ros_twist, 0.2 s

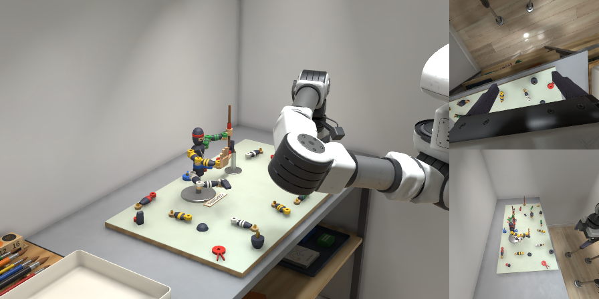R 554 4 262, 0 0 -100, 0 100 0, 110. Base. Camera -126 1129 866, 59 -71 -38, -76 -64 1

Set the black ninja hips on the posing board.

twist: {linear: {x: 0.000, y: 0.000, z: 0.000}, angular: {x: 0.00, y: 0.00, z: 0.00}}
gripper: {position: 0.110}
cmd_vel: {linear: {x: 0.069, y: -0.080}, angular: {z: 0.00}}
